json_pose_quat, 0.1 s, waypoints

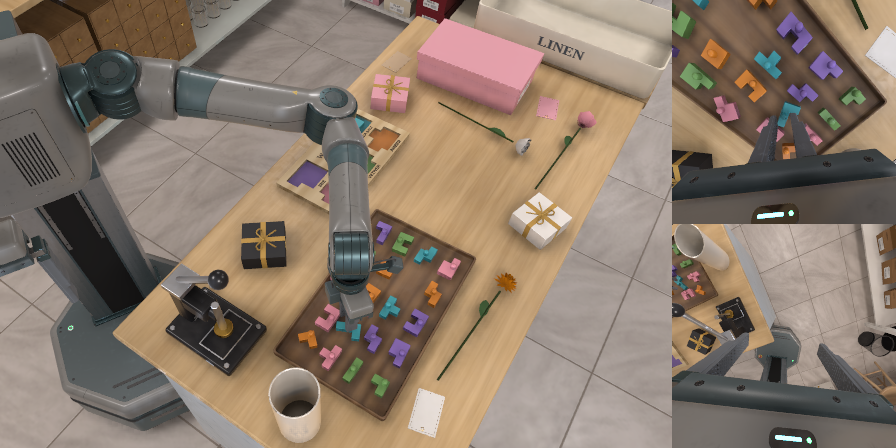R 520 2 402, 0 0 -100, 0 -100 0, 128. L 596 497 56, -1 0 -100, 99 -12 -1, 25. Base. Camera 1048 244 1142, -51 25 -82, 45 89 0
{"right": {"position": [0.520, 0.002, 0.402], "rotation": [0.001, 1.000, 0.000, -0.001], "gripper": 0.128}, "left": {"position": [0.596, 0.497, 0.056], "rotation": [0.003, -0.750, -0.662, 0.002], "gripper": 0.025}, "base": [0.000, 0.000, 0.000]}

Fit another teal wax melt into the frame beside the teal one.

{"right": {"position": [0.520, 0.001, 0.402], "rotation": [0.000, 1.000, 0.000, 0.000]}, "left": {"position": [0.597, 0.497, 0.053], "rotation": [0.002, -0.750, -0.662, 0.001]}, "base": [0.000, 0.000, -0.001]}
